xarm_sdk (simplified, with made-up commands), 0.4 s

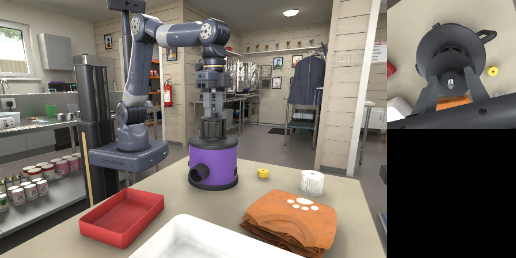R 509 -180 216, 0 1 -100, 37 93 0, 41. Base. Camera 690 -787 299, -37 91 -21, 93 37 -1
arm.set_servo_cartesian([508.9, -179.9, 216.4, 179.8, -0.3, 158.4])
arm.set_gripper_position(320)
base.move(0.0, 0.0, 0.0)

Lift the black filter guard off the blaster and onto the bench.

arm.set_servo_cartesian([508.7, -180.3, 217.0, 179.8, -0.3, 158.4])
arm.set_gripper_position(0)
base.move(-0.1, 0.0, 0.0)
